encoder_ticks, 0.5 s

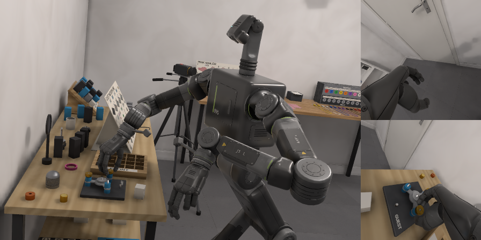R joints 47 42 -65 113 33 -69 46, 453 -116 67, 0 0 -100, 94 35 0, 29, tips 13 25 124, 24 68 125, 6 69 126, -10 41 61, -21 39 55. L joints 33 69 -46 137 32 -98 92, 358 322 133, 0 0 -100, -81 -59 0, 45, tips 15 -17 124, 24 -77 126, 7 -76 126, -10 -40 66, -22 -39 60. Torso joints 332. Base. Camera 832 1214 690, -42 -87 -27, -91 40 14
2587,2523,1306,3337,2420,1266,2572,29,13,25,124,24,68,125,6,69,126,-10,41,61,-21,39,55,2426,2832,1524,3609,2414,937,3091,45,15,-17,124,24,-77,126,7,-76,126,-10,-40,66,-22,-39,60,332,0,0,2048

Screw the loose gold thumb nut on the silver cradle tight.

2586,2524,1307,3336,2423,1271,2569,21,15,29,124,24,64,125,6,64,126,-10,41,66,-21,39,59,2426,2832,1524,3609,2414,937,3091,45,15,-17,124,24,-76,125,7,-76,125,-10,-41,66,-21,-39,60,332,0,0,2048
